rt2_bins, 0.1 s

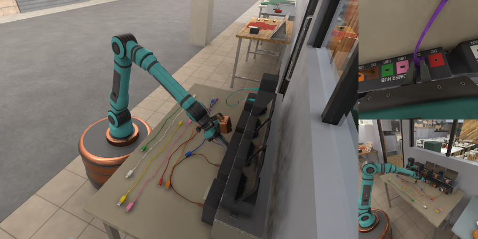R 839 -364 47, 73 -16 -67, 22 98 0, 11. Camera 773 -1183 783, -17 79 -60, 98 22 1

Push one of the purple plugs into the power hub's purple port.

0 128 128 128 128 128 128 194
